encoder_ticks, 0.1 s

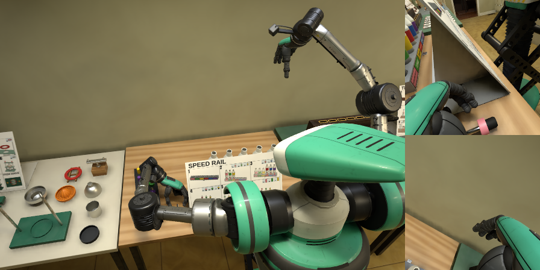R joints 137 17 -78 63 -94 106 -129, 496 -57 606, 0 0 -100, 100 -9 0, 96, tips 15 -12 123, 21 106 124, 4 106 125, -13 107 122, -28 104 102. L joints 58 70 -73 74 122 -94 -82, 346 388 48, -47 0 -88, 0 100 0, 48, tips 15 -16 124, 24 -78 125, 6 -78 125, -10 -40 66, -22 -39 59. Torso joints 281. Base. Camera -334 378 1049, 74 -12 -66, -16 -99 0
3603,2237,1156,2770,982,3254,575,96,15,-12,123,21,106,124,4,106,125,-13,107,122,-28,104,102,2711,2840,1215,2892,3434,982,1110,48,15,-16,124,24,-78,125,6,-78,125,-10,-40,66,-22,-39,59,281,0,0,2048

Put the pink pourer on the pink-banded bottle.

3603,2237,1156,2770,982,3254,575,96,15,-12,123,21,106,124,4,106,125,-13,107,122,-28,104,102,2688,2835,1211,2886,3432,1004,1092,48,15,-16,124,24,-78,125,6,-78,125,-10,-40,66,-21,-39,59,281,0,0,2048
